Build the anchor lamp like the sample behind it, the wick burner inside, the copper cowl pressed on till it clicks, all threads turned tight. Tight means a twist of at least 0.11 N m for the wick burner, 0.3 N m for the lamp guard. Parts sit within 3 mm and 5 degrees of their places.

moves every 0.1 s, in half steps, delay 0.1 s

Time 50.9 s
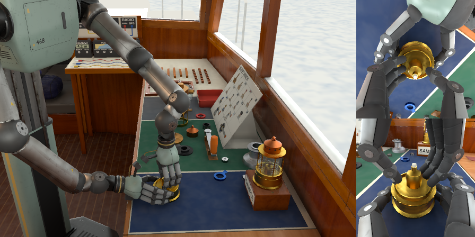C526 R487692499595526520523489403088t500443645i523574647m500548647r477546647e382613459 L492684503500600500445500583042t500532645i523472647m500472647r477471646e464593568

L498504499502386501500t500499500i500495501r500499501
L497506501500392500500t500494499i500501500m500503500r500503500
L497506503500432500500t500490498i500506499m500504500r500505499
Lt500494499m500502500r500504499
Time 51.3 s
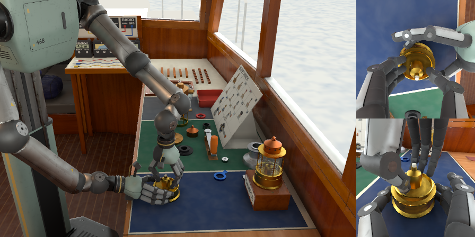C526 R487692499595526520523489403088t500443645i523574647m500548647r477546647e382613459 L492684503500600499402500519040t500530645i523473646m500473646r477468647e462597569

L497504503502496501500t500501500i500498500m500498500
Li500496501r500504499
Lt500503501i500495501r500505499
Lt500500501i500499501m500502500r500502499
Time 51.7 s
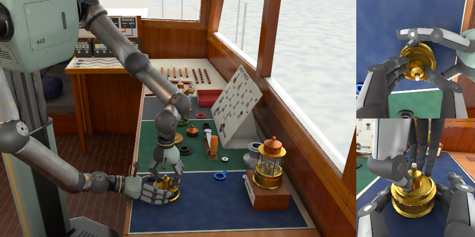C526 R487692499595526520523489403088t500443645i523574647m500548647r477546647e382613459 L492685503500600499401500514039t500529645i523475646m500472647r477469647e461598570

L495502502502504501500t500496500i500503501m500505500r500501499
L492502504502506501500t500495500r500501500
L490502503502506501500t500495500m500505500
L491504501499506502500t500495500i500504500m500505500r500500501
L494498498499506502500t500497500i500501500m500501500r500501500
